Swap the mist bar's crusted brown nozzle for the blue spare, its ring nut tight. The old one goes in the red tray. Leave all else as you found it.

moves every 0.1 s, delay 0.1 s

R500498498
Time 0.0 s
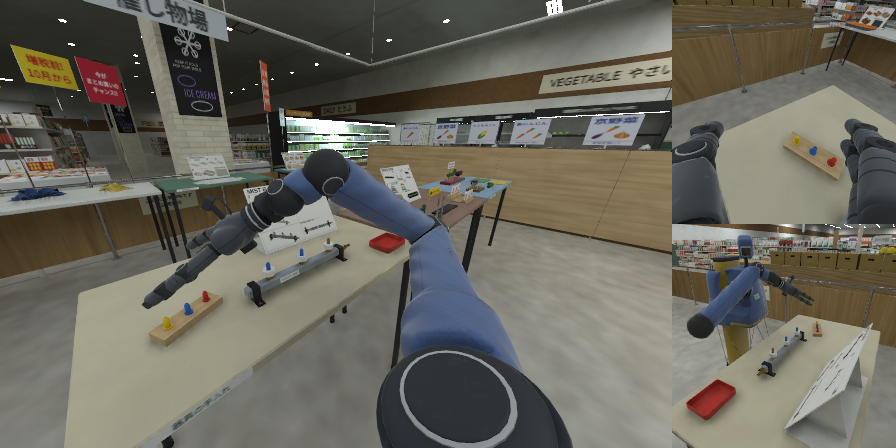C521 R420565350417554487484499599152t500408677i515590678m485590678e571570410

B500500496
B500500484
B500500468
B500500454
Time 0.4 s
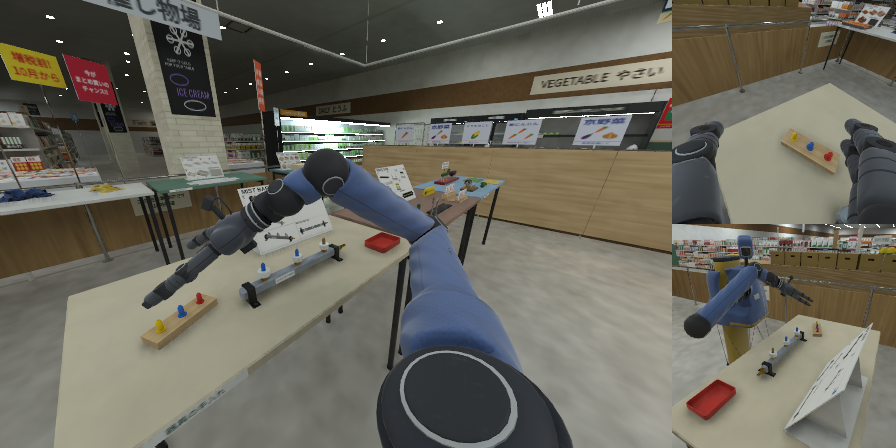C521 R420565350417554487484499599152t500408677i515590678m485590678e569570410

B500500444
B500500435
B500500430
B500500430
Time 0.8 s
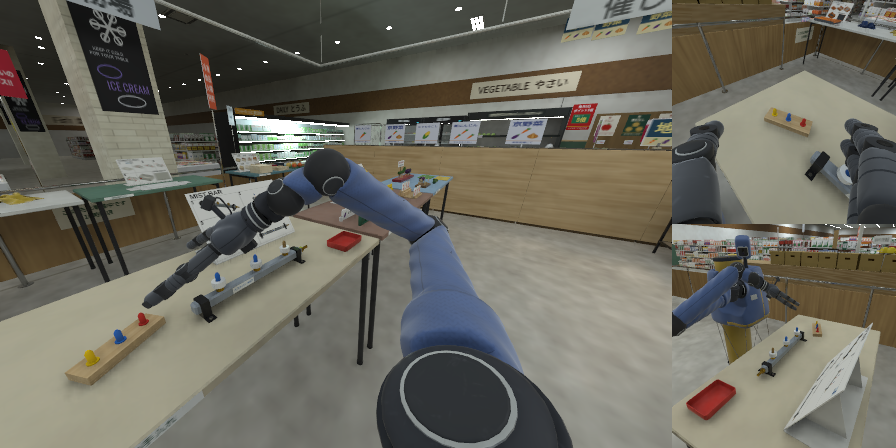C521 R420565350417554487484499599152t500408677i515590678m485590678e566570411

B500500434
B500500441
B500500451
B500500465
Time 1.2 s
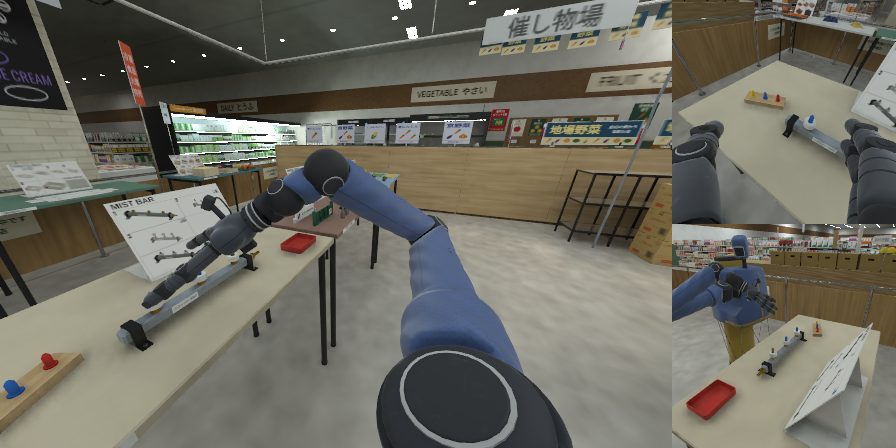C521 R420564350417554487484499599152t500408677i515590678m485590678e567570411

B500500482
hold
hold
hold
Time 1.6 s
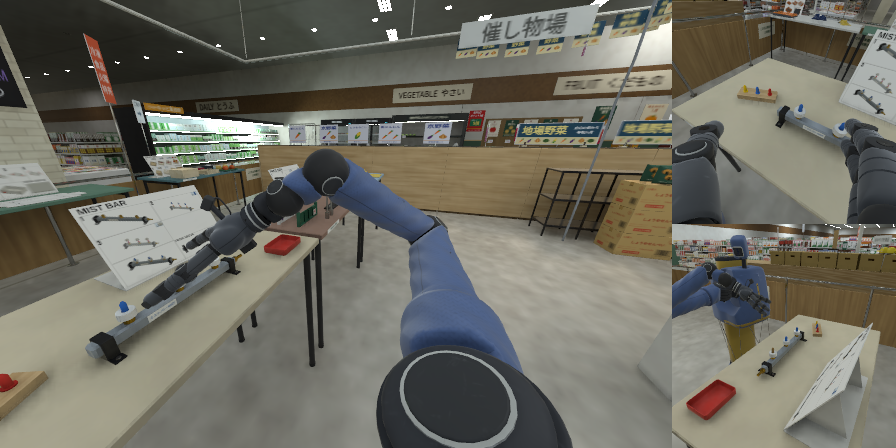C521 R420565350417554487484499599152t500408677i515590678m485590678e570570410

hold
R499499502493505497500t500505500i500495500m500495500 B500500500
R497500507484511494500t500512500i500488500m500488500
R494501512475518491500
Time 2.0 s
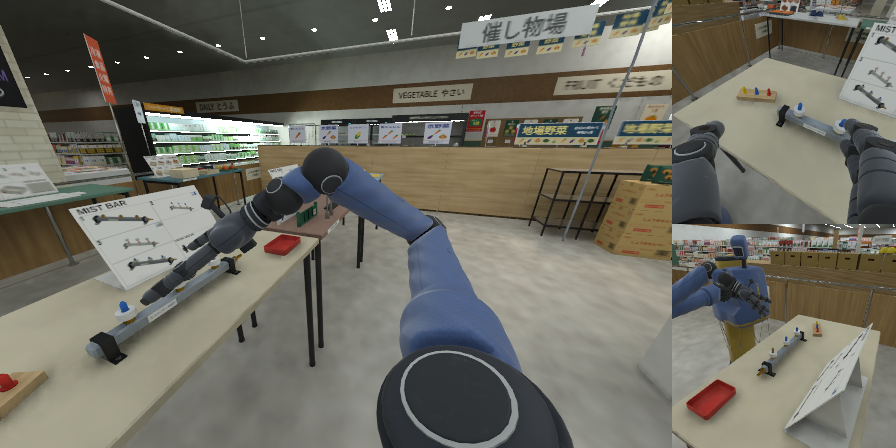C521 R419565351418555487489507599152t500411677i515587679m485587679e569570410

R493502516468524488500t500510499i500490499m500490499
R492502518465529486500t500508499i500489499m500489499
R492502519464532485500t500507500i500489500m500489500
R492501519464533486500t500506500i500488500m500488500
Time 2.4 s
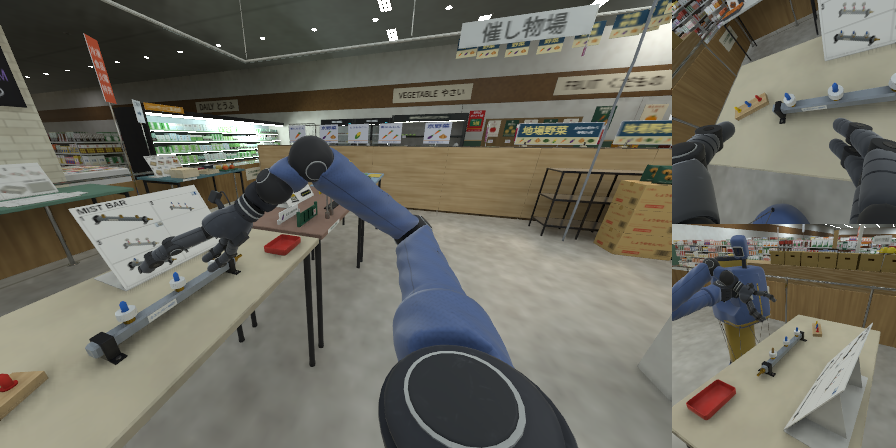C521 R416566359424564488529550581125t500425676i515572678m485572678e560571412

R493502520466534486500t500506500i500487500m500487500e481493504
R493502519469533486500t500507500i500488500m500488500e488482503
R493501516472532487500t500508500i500488500m500488500
R494500515474531489500t500509500i500488500m500488500
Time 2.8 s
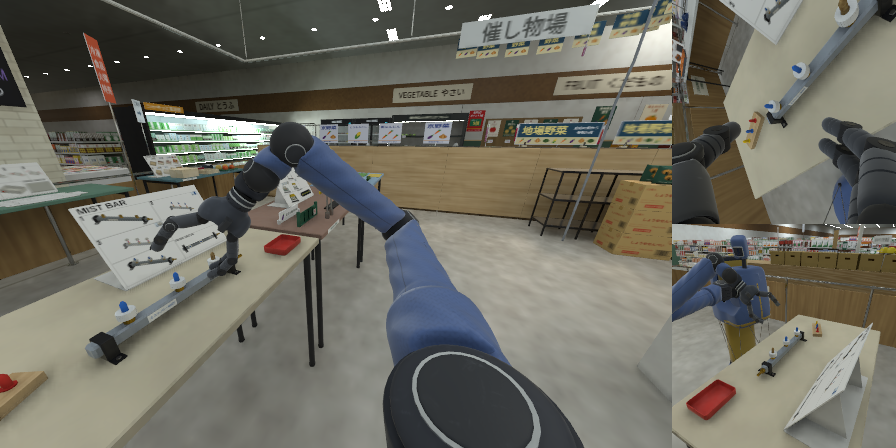C521 R413568367433573489569568525103t500432677i515558678m485558678e551567414

R494501515476531489500t500509500i500488500m500488500e504471499
R494501516477531489500t500509500i500495500m500495500e507466498
R494501517476535489500t500509500i500495500m500495500e503466497
R493501518475537488500t500509500i500496500m500496500e499470498
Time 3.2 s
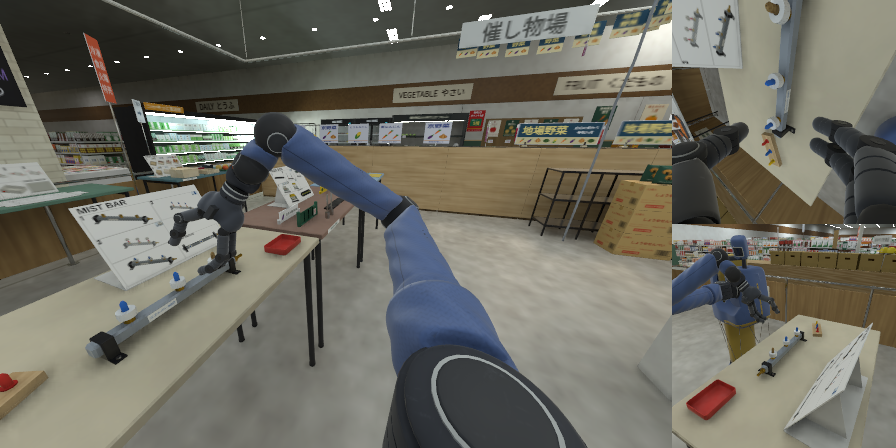C521 R411569374440579490578555469081t500443677i515547678m485547678e549556414

R493502518476537489500t500511500e496472497
R493502518478537489500t500503500i500497500m500497500e494473497
R493501518478540489500t500502500i500499500m500499500e492470496
R492501518478543488500t500503500i500498500m500498500e490467495
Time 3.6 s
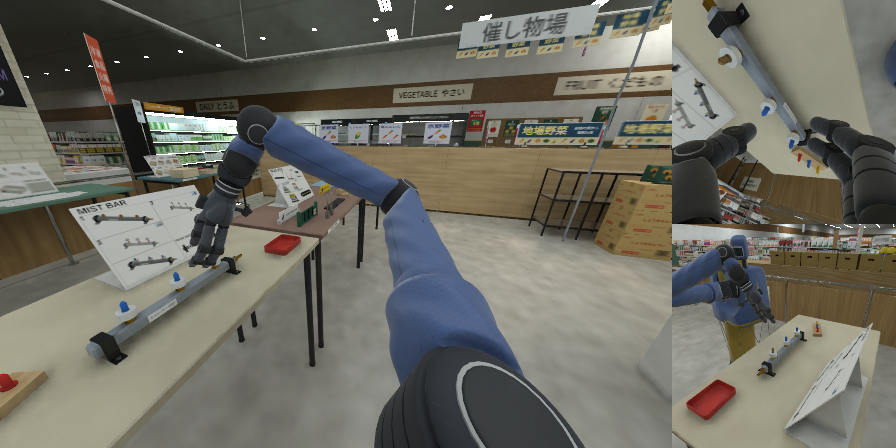C521 R408571383450586491551521417068t500452677i515543678m485543678e547543413

R492502519479544488500t500511499i500492499m500492499e488467494
R492502519481545488500t500501500i500499500m500499500e486469494
R492502520482547488500t500501500i500502500m500502500e484468493
R492502520483548489500t500497500e482468492
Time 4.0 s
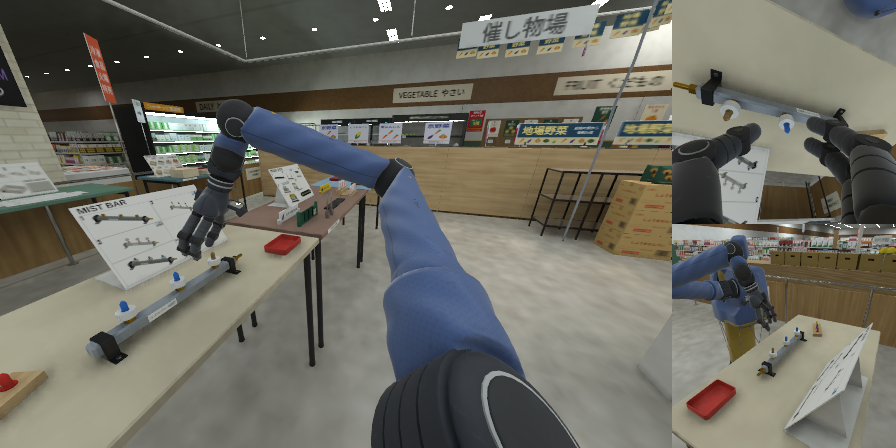C521 R405573392461592493488487402059t500457676i515539678m485539678e541528411

R492502520485548489500e481468491
R492502519486548489500e479464488
R491502518488548489500e479455482
R491502519490549490500e477447476
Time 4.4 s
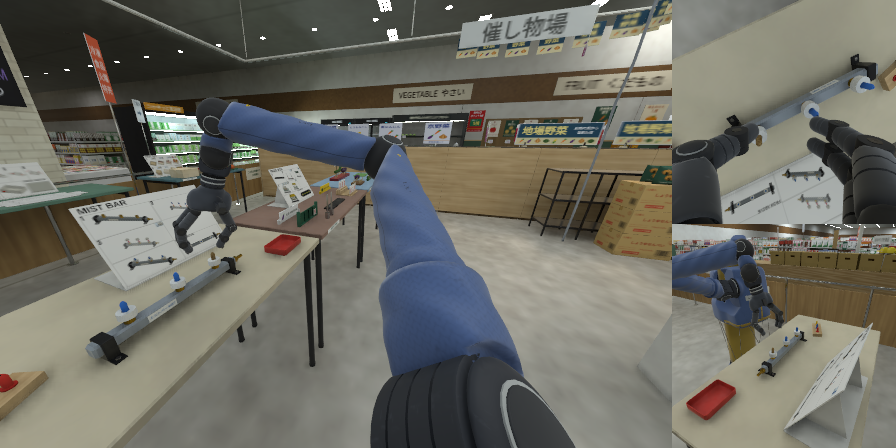C521 R402575401473596495424475439065t500455676i515543678m485543678e533513406

R492501520491550490500e474446473
R493501520492550490500e469463479
R492503520494550490500e464476483
R492504520496550491500e462485487
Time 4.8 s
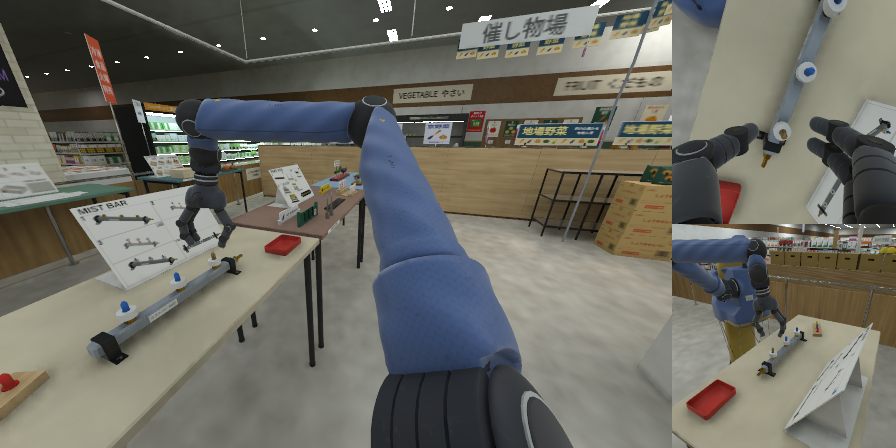C521 R398576411486599497402486510065t500455676i515543678m485543678e521492396

R492503518498547492500e463488487
R494504513500539493500e468491488
R496506508501530495500e475497493
R498506503501520497500
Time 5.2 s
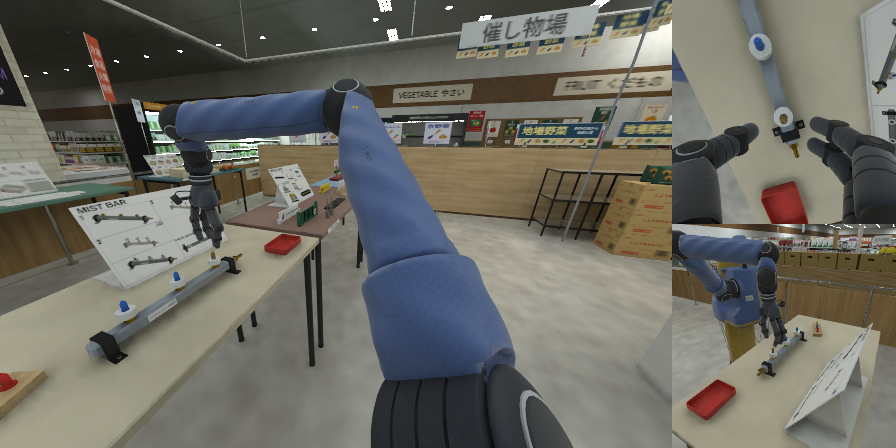C521 R396579418497600499427498568065t500455676i515543678m485543678e507485390

R500506501500513498500
R500504499500507498500
R500501498501504499500
R500500498
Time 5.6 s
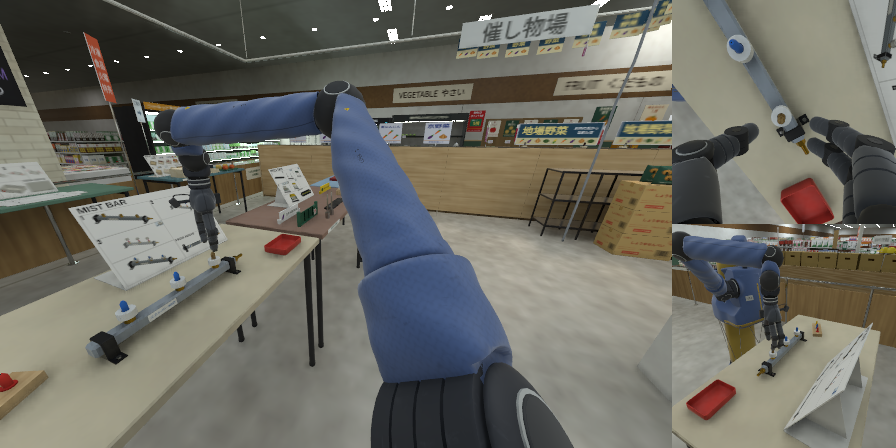C521 R396581419500600500440500580065t500455676i515543678m485543678e502486390

R501499498500501500500
hold
hold
hold
hold
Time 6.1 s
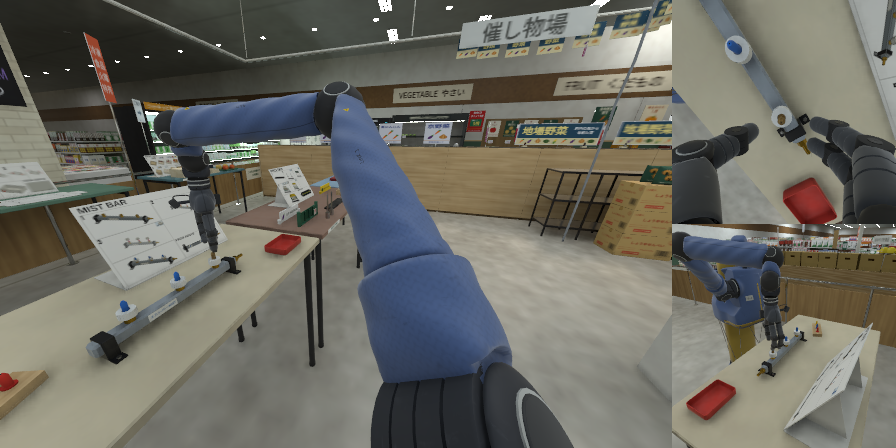C521 R396582419500600500442500581065t500455676i515543678m485543678e502487390

R500498498
R500497497
hold
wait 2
R501508497t500506500i500494500m500494500
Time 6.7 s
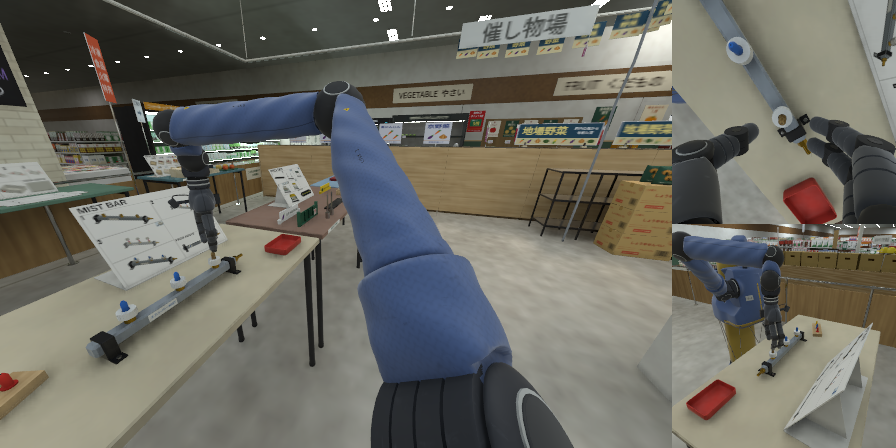C521 R396581419500600500441500581065t500455676i515543678m485543678e502487390

R501519495t500512500i500488500m500488500
R501526495t500512500e499513509
R500527495t500505499i500496499m500496499e499513508
R500522496t500502500i500498500m500498500
